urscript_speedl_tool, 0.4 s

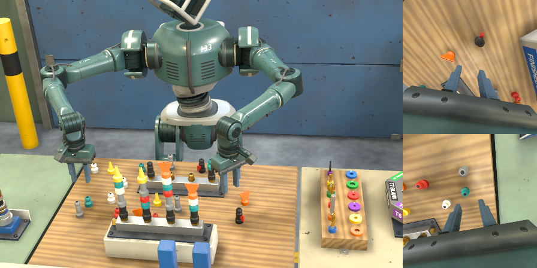R -452 1072 1565, -1 100 1, -99 -1 16, 36. L 32 1075 1490, 0 100 1, -80 0 -59, 35. Base. Camera 1179, -3 51 86, 100 6 0

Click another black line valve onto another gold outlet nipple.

speedl(in_tool([0.000, 0.000, 0.000, 0.00, 0.00, 0.00]), a=5) # right
rq_move(171) # right
speedl(in_tool([0.120, 0.021, 0.068, -0.01, 0.00, 0.05]), a=5) # left
rq_move(173) # left
set_base([0.000, 0.000, 0.000])
